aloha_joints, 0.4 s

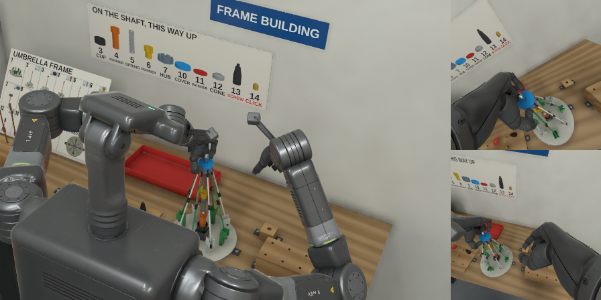R joints 60 27 -28 118 50 -101 68, 489 -93 381, 4 50 -87, 100 -9 0, 5, tips 15 32 124, 16 61 125, 6 43 74, -10 41 66, -22 40 59. L joints 95 36 -92 103 57 -68 77, 550 80 274, 3 -17 -99, -100 0 -3, 30, tips 16 -16 107, 16 -78 107, 6 -44 67, -10 -42 59, -22 -40 54. Torso joints 279. Base. Camera -572 -457 1247, 74 32 -59, 44 -90 6
[1.653, 0.625, -1.598, 1.797, 0.993, -1.181, 1.348, 0.31, 0.016, -0.016, 0.107, 0.016, -0.078, 0.107, 0.006, -0.044, 0.067, -0.010, -0.042, 0.059, -0.022, -0.040, 0.054, 1.044, 0.476, -0.486, 2.055, 0.864, -1.760, 1.182, 0.05, 0.015, 0.032, 0.124, 0.016, 0.061, 0.125, 0.006, 0.043, 0.074, -0.010, 0.041, 0.066, -0.022, 0.040, 0.059, 0.279, 0.000, 0.000, 0.000]

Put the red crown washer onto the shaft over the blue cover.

[1.656, 0.631, -1.596, 1.797, 0.999, -1.180, 1.341, 0.32, 0.016, -0.016, 0.107, 0.016, -0.078, 0.107, 0.006, -0.044, 0.073, -0.010, -0.040, 0.064, -0.021, -0.039, 0.058, 1.044, 0.476, -0.486, 2.055, 0.864, -1.760, 1.182, 0.05, 0.015, 0.033, 0.124, 0.016, 0.061, 0.125, 0.006, 0.043, 0.074, -0.010, 0.041, 0.066, -0.021, 0.040, 0.059, 0.279, 0.000, 0.000, 0.000]
